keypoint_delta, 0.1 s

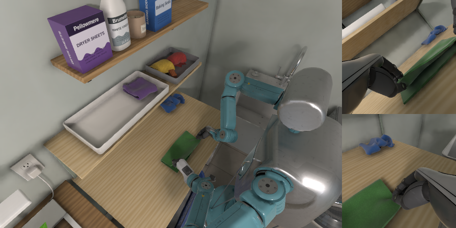R 185 893 609, -63 78 -3, 22 22 95, 0, tips 17 46 122, 21 54 124, 4 55 125. L 58 893 436, -32 83 47, 54 56 -63, 0, tips 15 -40 123, 22 -55 125, 4 -52 124. Base. Camera 1787, 2 75 66, 100 -3 0

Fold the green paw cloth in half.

R502501499500500500500499500t500511495i499490496m501496498 L502501499498500500498500500t503485494i498513495m500504498
